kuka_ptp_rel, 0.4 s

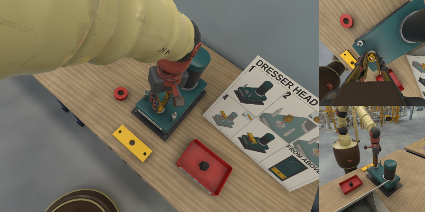R joints -16 23 26 81 0 49 -55, 640 175 996, 0 0 -100, 95 -32 0, 23. Torso joints 262. Camera 424 10 1514, 36 27 -89, 79 -60 13

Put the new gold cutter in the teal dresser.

PTP_REL {A1 -0.05, A2 0.55, A3 0.29, A4 -0.17, A5 -0.01, A6 -0.66, A7 0.06}
GRIP(13.4)
